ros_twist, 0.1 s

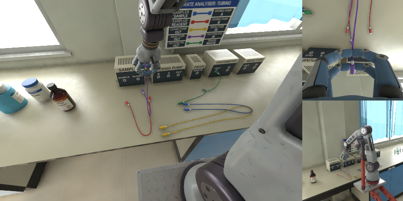R 765 133 223, 31 10 -95, -15 99 5, 0, tips 18 -7 131, 18 5 132, -18 11 129, -18 -12 128. Base. Head -9 49. Camera 304 178 538, 65 -10 -75, -15 -99 0

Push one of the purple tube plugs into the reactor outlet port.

twist: {linear: {x: -0.021, y: -0.057, z: 0.204}, angular: {x: 0.12, y: -0.39, z: -0.15}}
gripper: {position: 0.000}
thumb: {thumb_x: 0.000, thumb_y: 0.000, thumb_z: 0.000}
index: {index_x: 0.000, index_y: 0.000, index_z: 0.000}
middle: {middle_x: 0.000, middle_y: 0.000, middle_z: 0.000}
ring: {ring_x: 0.000, ring_y: 0.000, ring_z: 0.000}
cmd_vel: {linear: {x: 0.000, y: 0.000}, angular: {z: 0.00}}
head: {pan: 0.00, tilt: 0.00}
